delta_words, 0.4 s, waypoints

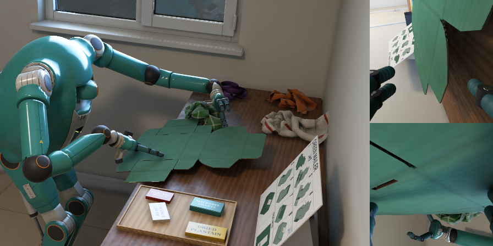R -82 953 1815, 71 49 51, -66 19 73, 126, tips 0 -75 146, 12 75 146, -12 74 147. L 233 880 2006, 20 24 -95, 16 95 27, 88, tips 0 53 145, 12 -52 147, -12 -52 147. Base. Camera 1787, 3 41 91, 100 -7 0

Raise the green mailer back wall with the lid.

R down 1 tipaway 0t500501500i500499501m500500500 L right 6 down 4 near 35 tipaway 0 close 1t500500500i500500500m500500500
